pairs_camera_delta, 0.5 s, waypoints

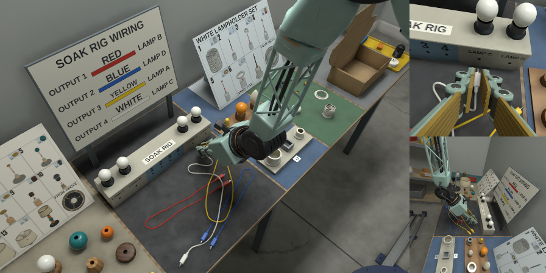R -2 41 1109, -45 11 89, 72 -54 43, 12. Base. Camera 944, 0 -63 -78

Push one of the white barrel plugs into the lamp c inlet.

position x=-15 y=-15 z=+6 rotation rx=-8.7 ry=+5.9 rz=-5.1 grip=-12
